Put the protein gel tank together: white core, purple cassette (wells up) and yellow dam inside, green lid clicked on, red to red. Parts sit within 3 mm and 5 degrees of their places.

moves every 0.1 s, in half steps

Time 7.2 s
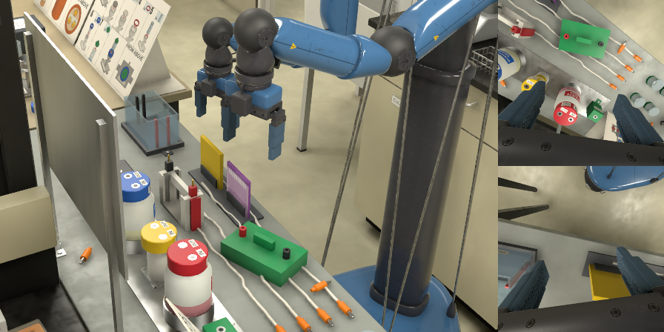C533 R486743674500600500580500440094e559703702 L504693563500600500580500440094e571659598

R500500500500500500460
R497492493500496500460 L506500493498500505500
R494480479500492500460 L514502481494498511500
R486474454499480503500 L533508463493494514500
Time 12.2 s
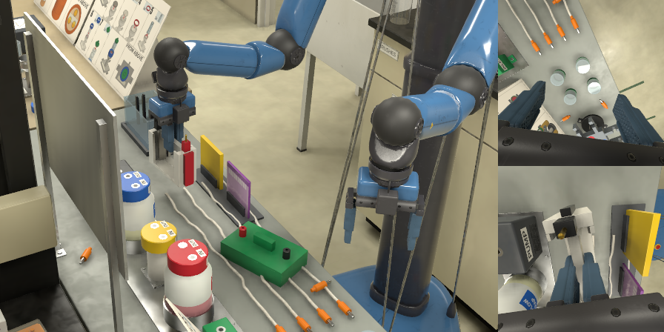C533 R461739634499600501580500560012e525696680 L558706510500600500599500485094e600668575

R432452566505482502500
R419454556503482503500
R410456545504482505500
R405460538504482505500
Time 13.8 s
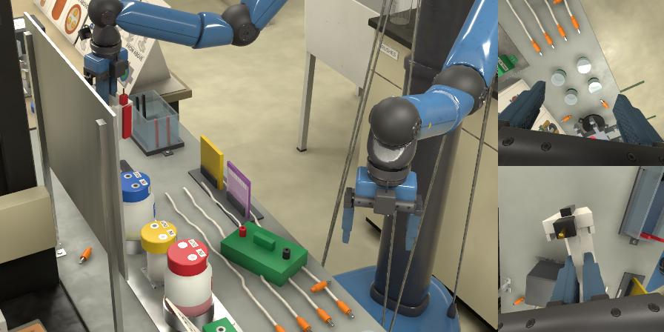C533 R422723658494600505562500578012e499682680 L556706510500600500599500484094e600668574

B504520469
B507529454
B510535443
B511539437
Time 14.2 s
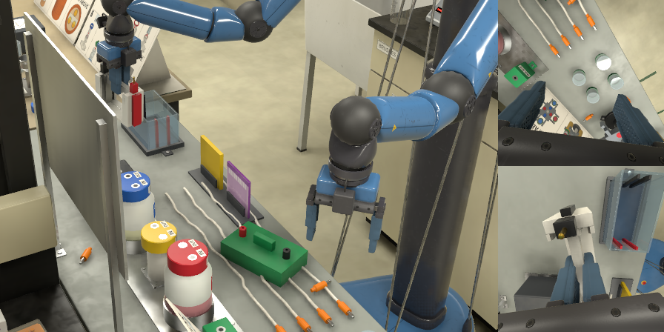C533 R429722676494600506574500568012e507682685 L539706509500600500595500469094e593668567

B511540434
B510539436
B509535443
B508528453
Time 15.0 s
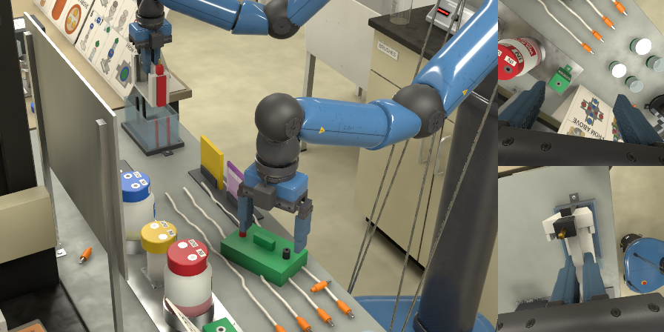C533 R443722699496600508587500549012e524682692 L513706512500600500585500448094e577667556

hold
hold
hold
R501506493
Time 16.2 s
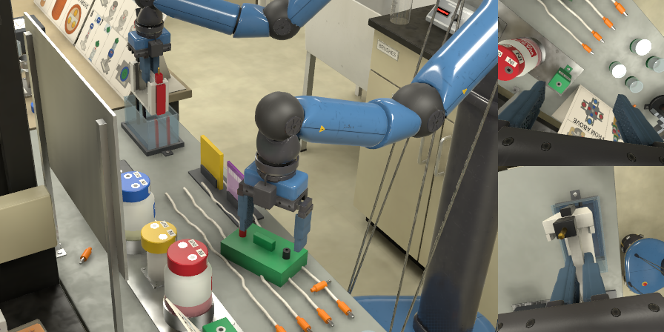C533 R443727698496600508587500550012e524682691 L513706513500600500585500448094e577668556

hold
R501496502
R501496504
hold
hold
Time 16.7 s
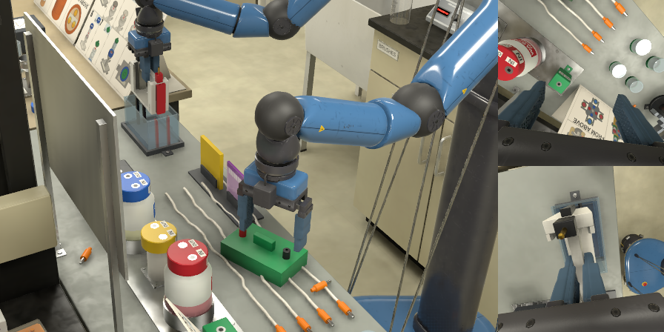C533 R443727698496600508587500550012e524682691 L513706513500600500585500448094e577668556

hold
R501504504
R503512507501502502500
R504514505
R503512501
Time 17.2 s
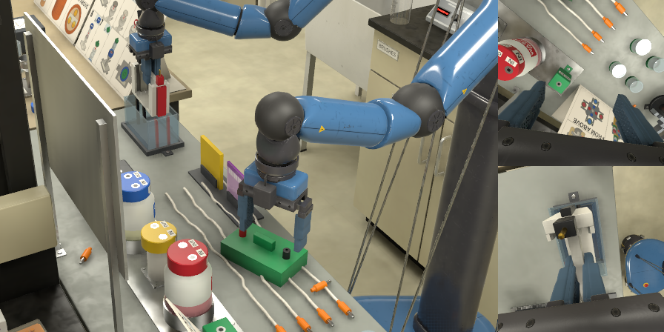C533 R443730699495600508587500549012e525683692 L513706513500600500585500448094e577668556

R502508495
R505504491
R504508494499500498500
R503516497497500497500
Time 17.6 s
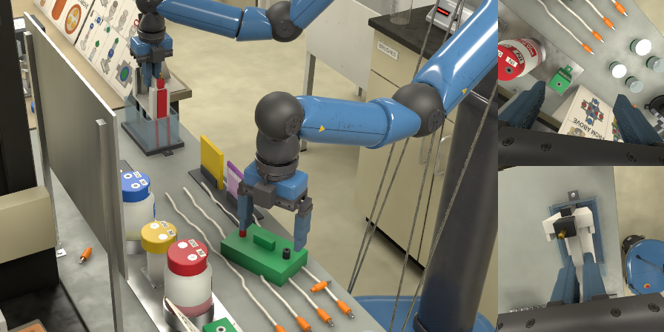C533 R443731699495600508587500549012e526683691 L513706513500600500585500448094e577668556

R499526503491500495500
R497536508487500494500
R498550505490500496500
R501560502494500496500
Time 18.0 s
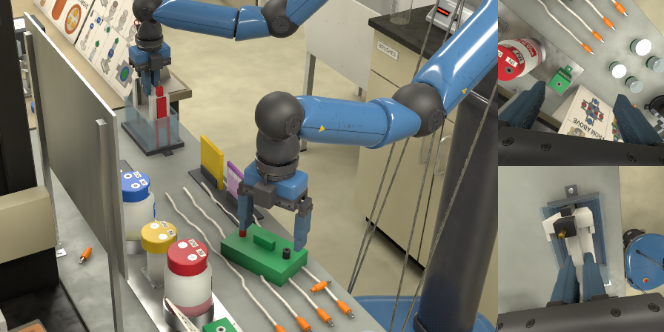C533 R443741700499600502587500549012e523681693 L513706513500600500585500448094e577668556

R500558500
R500552500498500501500
R502534499
R502518499
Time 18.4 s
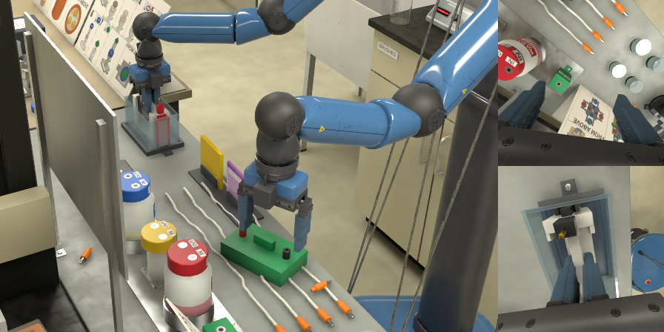C533 R443752700500600501587500549012e522680694 L513706513500600500586500448094e577668556

R502508499
R502504499
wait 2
R500500500500500500515
hold
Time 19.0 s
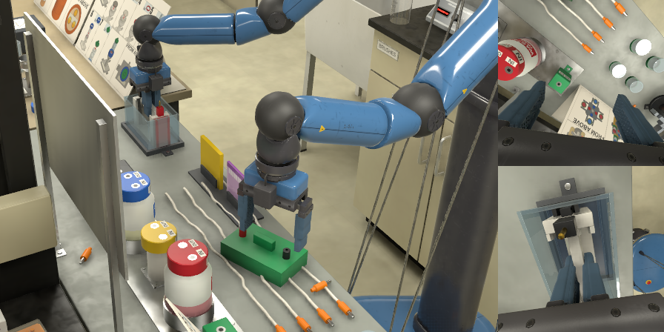C533 R443753700500600500587500549012e521680694 L513706513500600500585500448094e577668556

hold
hold
hold
hold
hold
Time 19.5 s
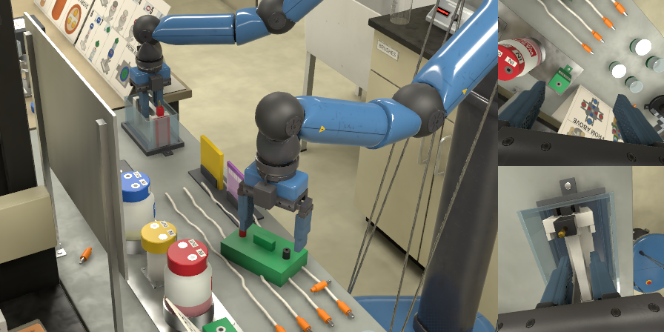C533 R443753700500600500587500549027e521680694 L513706513500600500586500448094e577668556

hold
R502480499
R501458497
R501444497
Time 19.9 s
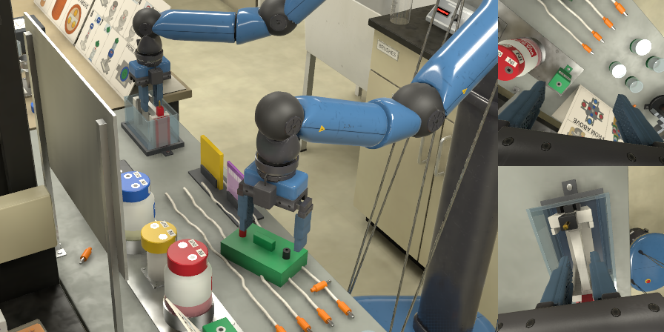C533 R443747699500600500587500549027e522680694 L513706513500600500585500448094e577668556

R504436499
R508436493
R514444481500500500523
R530460458
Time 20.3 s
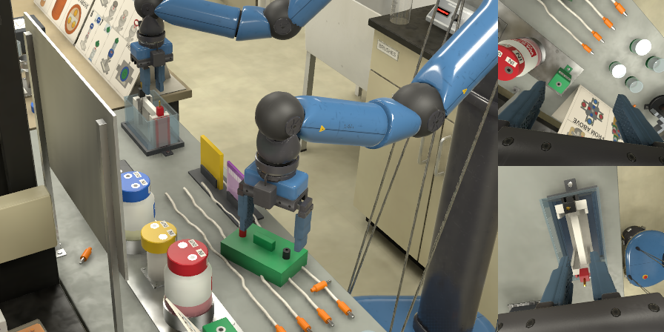C533 R445734696499600501587501549027e525683693 L513706513500600500585500448094e577668556

R549476433
R558492419
R561504415
R563508415
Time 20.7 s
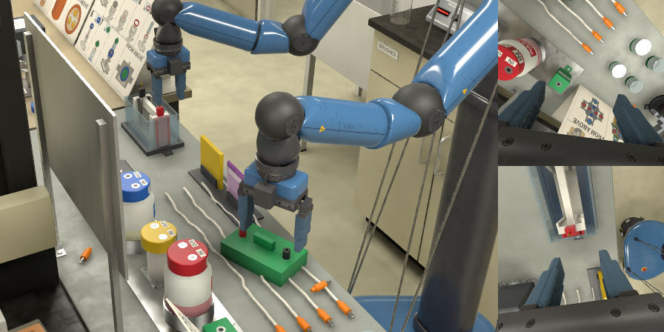C533 R458733678499600501587501549050e535690686 L513706512500600500586500448094e577668556

R563510415
R561510415
R561510415
R561510415
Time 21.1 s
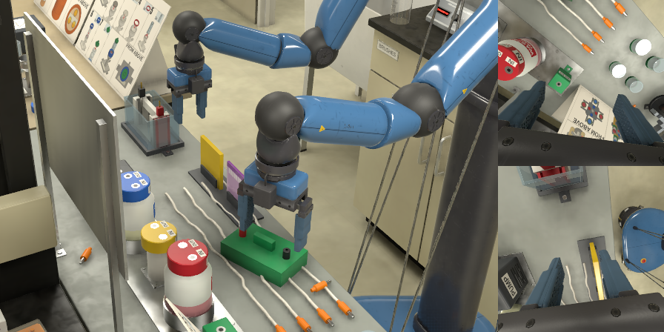C533 R470735662499600501587500549050e546695680 L513706513500600500585500448094e577668556

R561510415
R561510415
R561508415
R562508417
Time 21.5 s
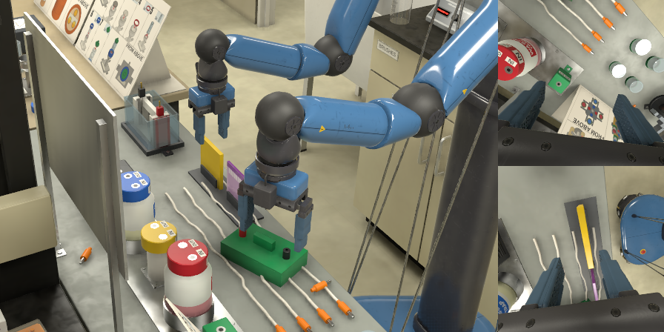C533 R485737640499600501587500549050e554698676 L513706513500600500585500448094e577668556

R560508418497500499500
R558510419
R554508425
R543506442
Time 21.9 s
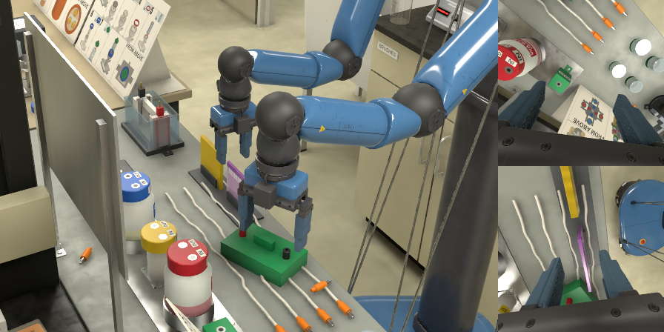C533 R497739623499600500587501549050e559698671 L513706513500600500585500448094e577668556

R529504460
R514502481
hold
hold
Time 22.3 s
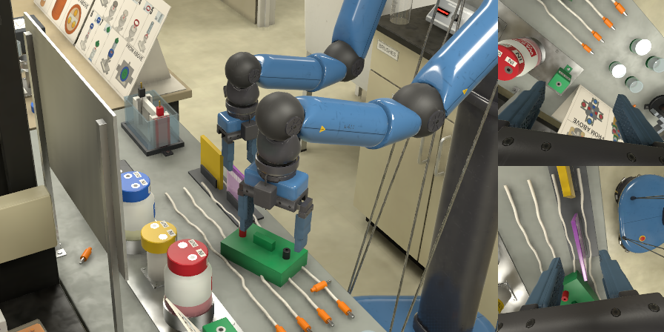C533 R500740619499600500587500549050e560698670 L513706513500600500585500448094e577668556

hold
hold
R499500498
hold
hold
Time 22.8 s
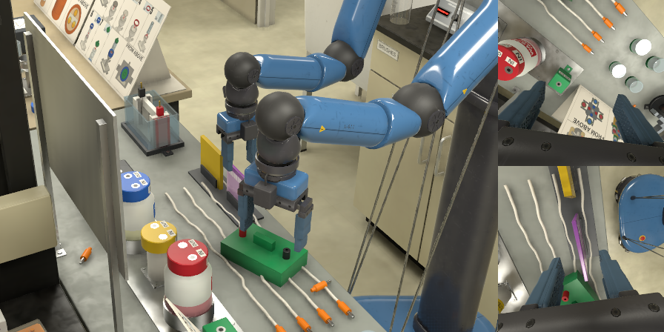C533 R500740619500600500587500549050e559698670 L513706513500600500585500448094e577668556

hold
R499510503500498500473
R499520503
R499528503
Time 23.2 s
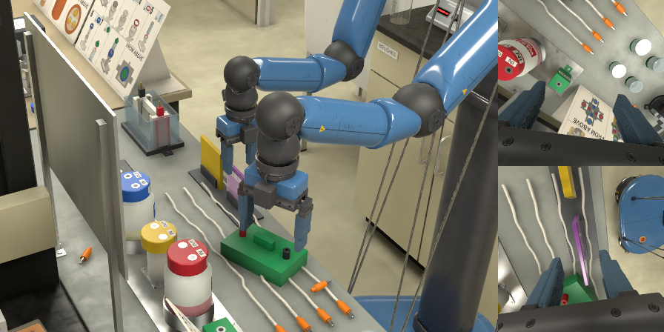C533 R499743619500600500587500550049e560698670 L513706513500600500585500448094e577668556

R499530503
R500526500500500500500
R501522502
R501512502
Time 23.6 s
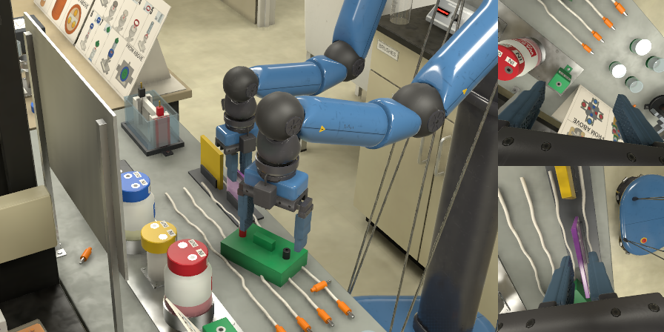C533 R499748620500600500587500550023e560699671 L513706513500600500585500448094e577668556

hold
hold
R502500499500500500477
hold
hold
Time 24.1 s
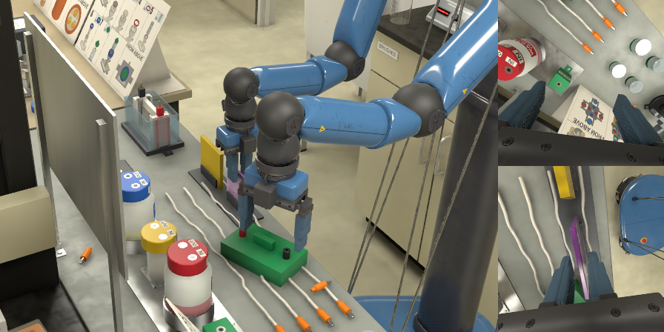C533 R499748620500600500587500550023e560699671 L513706513500600500585500448094e577668556

hold
hold
hold
R500498500
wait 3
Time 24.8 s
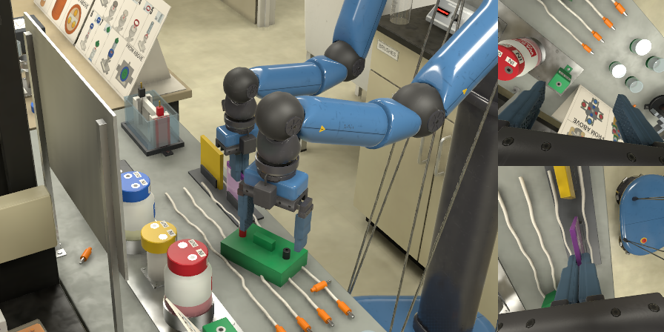C533 R499748620500600500587500550005e560699671 L513706513500600500585500448094e577668556

R500480500
R500460500
R502454510
R506456526499500503500
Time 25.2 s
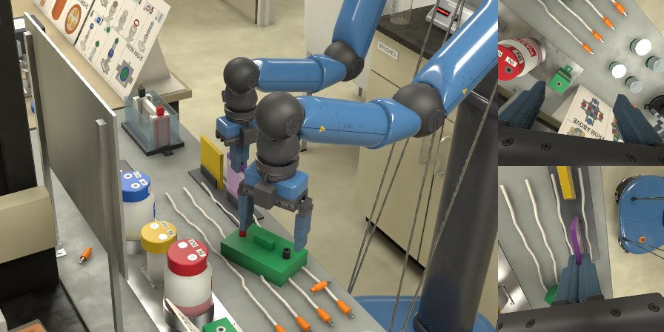C533 R499742620500600500587500550005e560699671 L513706513500600500585500448094e577668556

R511462554498500505500
R515468580497500508500
R517474597496500510500
R516478604498500512500
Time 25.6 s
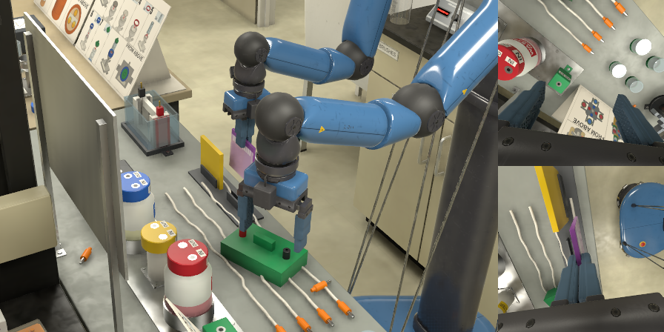C533 R502734636494600497587507550005e569702680 L513706512500600500585500448094e577668556

R508480602502500510500
R498480598504502509500
R478482597506502509500
R460482594507500506500
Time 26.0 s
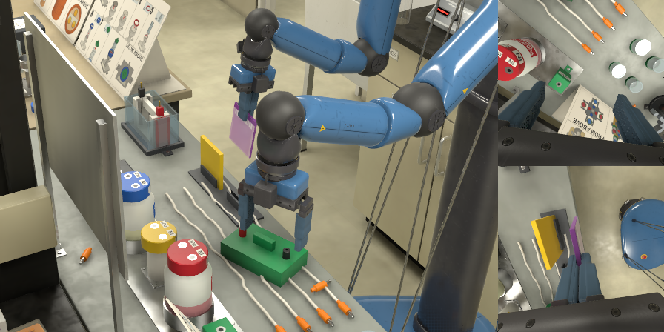C533 R502730659486599498586513549005e578703687 L513706513500600500585500448094e577668556

R442480588507500506500
R429480582509502505500
R420482575508502503500
R413482569507502501500
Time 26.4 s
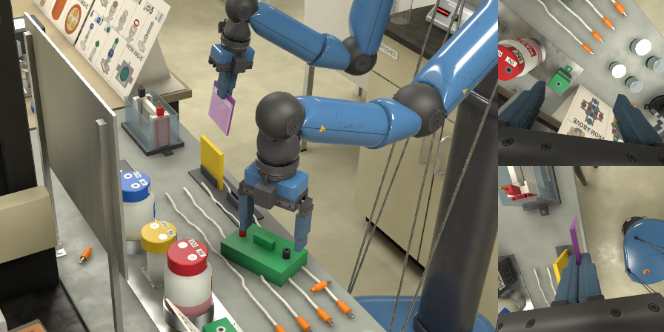C533 R488726677483599503586513549005e568702687 L513706513500600500586500448094e577668556

R409482562507500501500
R406484557506500500500
R405484553505502496500
R403484549504502494500
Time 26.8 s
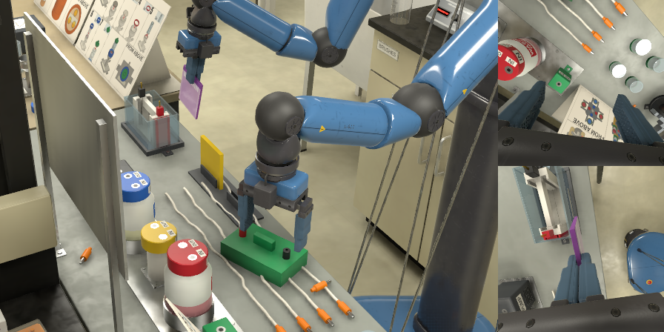C533 R468722690485599507587510549005e549697688 L513706513500600500585500448094e577668556

R405484547504500490500
R414484543503500486500
R432486534502500488500
R453490523
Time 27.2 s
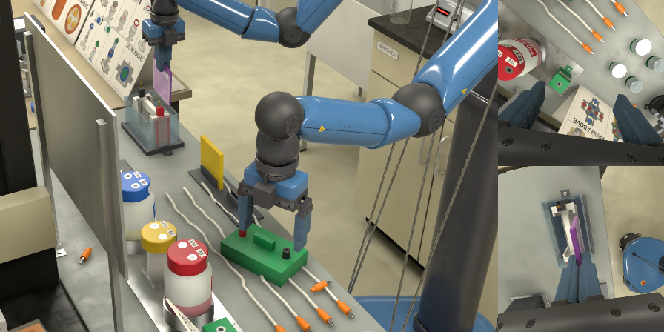C533 R450720699495599509587500549005e529686691 L513706513500600500585500448094e577668556

R478494509
R494496502500500500500
hold
hold
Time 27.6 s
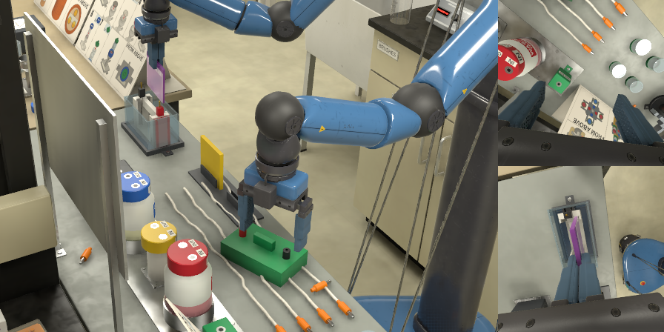C533 R447719700495599509587500549005e526684692 L513706513500600500585500448094e577668556

R500510500
R498522501
R497524499
R497518499
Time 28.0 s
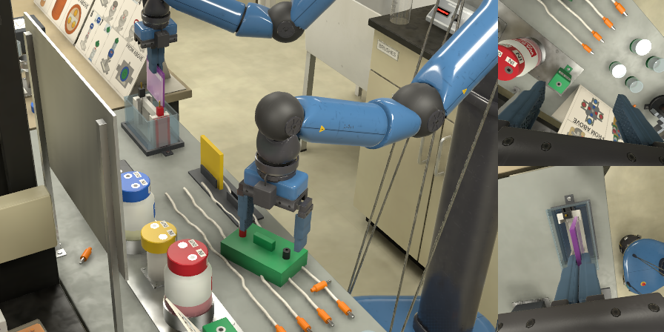C533 R446722700495600509587500549005e527684692 L513706513500600500585500448094e577668556

R499516498498500501500
R502514499
R505510496
R505506491
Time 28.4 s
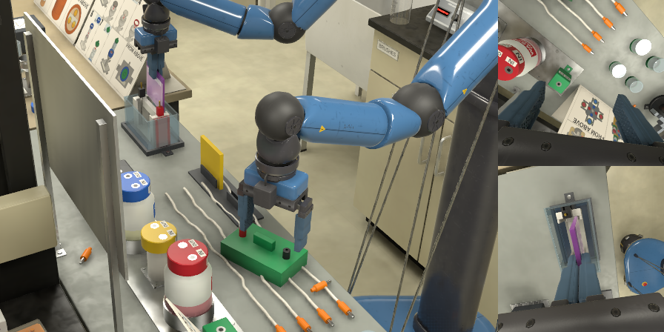C533 R446726700495600508587500549005e527685692 L513706513500600500585500448094e577668556

R502508495
R500516500497500497500
R498528505491500493500
R495536509486500493500
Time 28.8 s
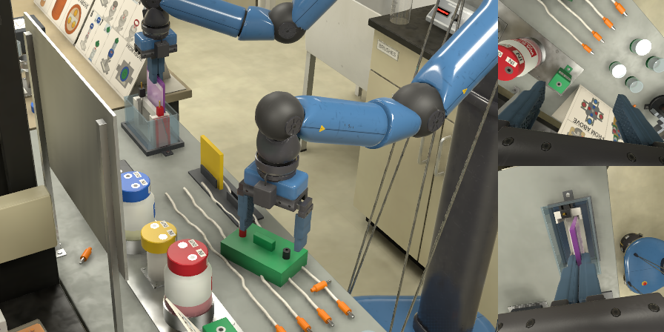C533 R446730700497600506587500549005e527684692 L513706513500600500585500448094e577668556

R495546509487500494500
R498552505492500497500
R499550503
R501544502
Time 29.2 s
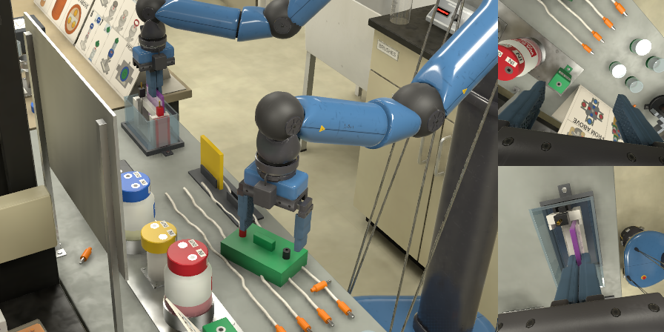C533 R445741701500600500587500549005e525683694 L513706513500600500586500448094e577668556

R500530500
R500518500
R500508500
R500504500
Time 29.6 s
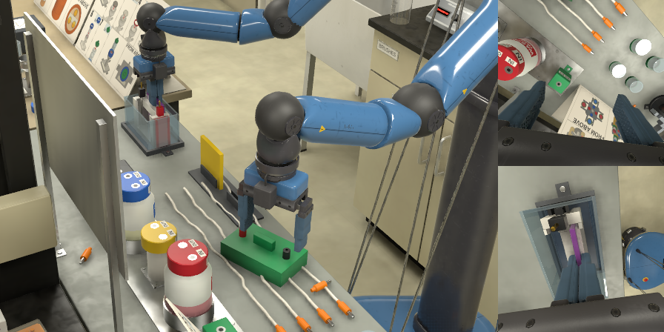C533 R445746701500600500587500549005e525683694 L513706513500600500586500448094e577668556

hold
R500500500
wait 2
R500500500500500500510
hold
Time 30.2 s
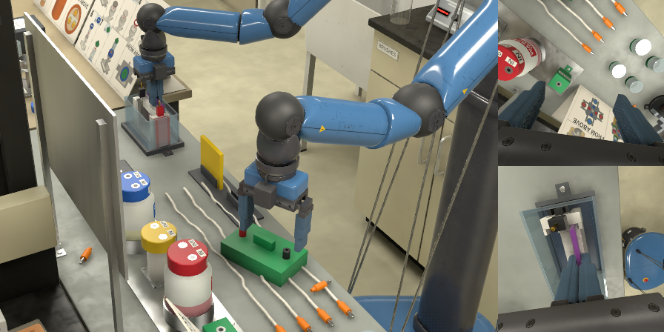C533 R445746701500600500587500549006e525683694 L513706513500600500585500448094e577668556

hold
hold
hold
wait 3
R503500501
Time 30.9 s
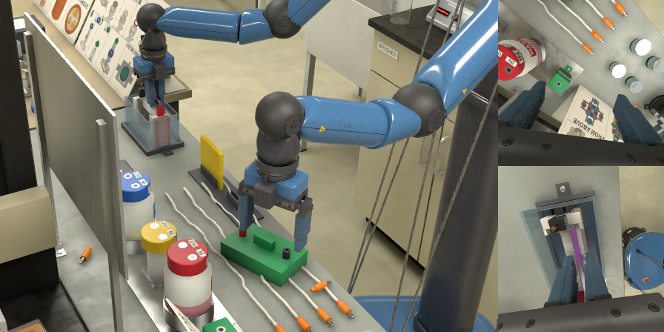C533 R445747701500600500587500549015e525683694 L513706513500600500585500448094e577668556

hold
hold
hold
R502478499
R503458497
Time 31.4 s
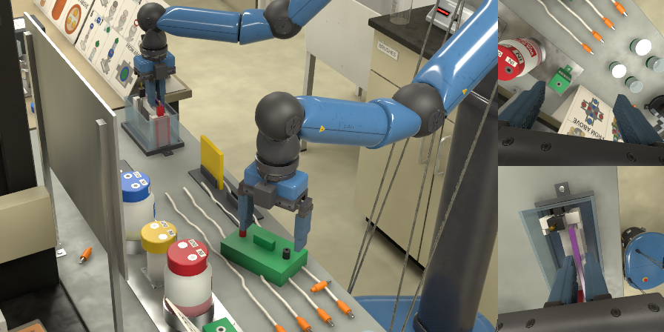C533 R446745701500600500587500549015e525683694 L513706513500600500585500448094e577668556

R507446491
R515444479500500500535
R535458454
R553478427
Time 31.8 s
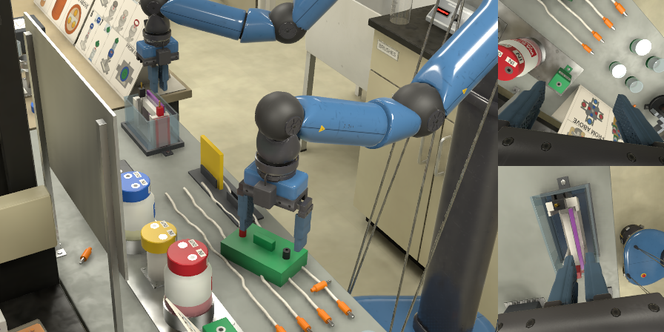C533 R448734698499600500587501549015e529686692 L513706513500600500585500448094e577668556

R563494415
R566502411
R566506411
R566508411
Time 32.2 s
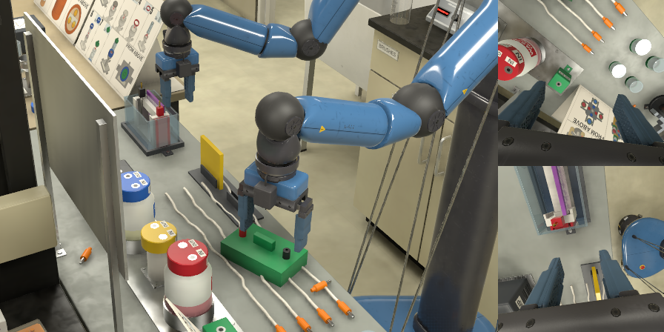C533 R463733676499600500587500549050e541693685 L513706512500600500586500448094e577668556

R566508411
R564508412499498498500
R562512413
R557516421
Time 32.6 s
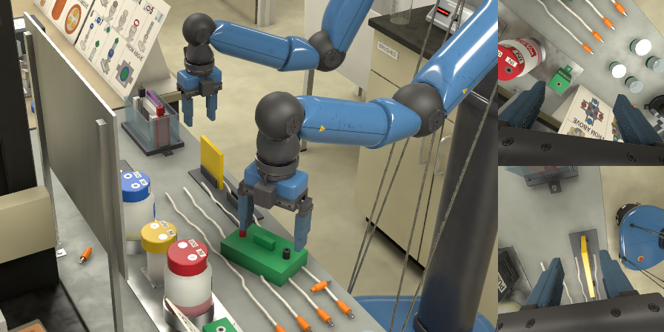C533 R477735657500600500587500550050e551697680 L513706513500600500585500448094e577668556

R542520442
R525522466
R511514485
hold
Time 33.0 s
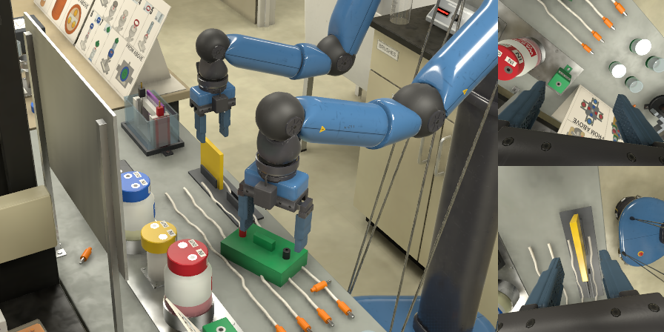C533 R484739648500600500587500549050e556699678 L513706512500600500585500448094e577668556

hold
R500500500
hold
hold
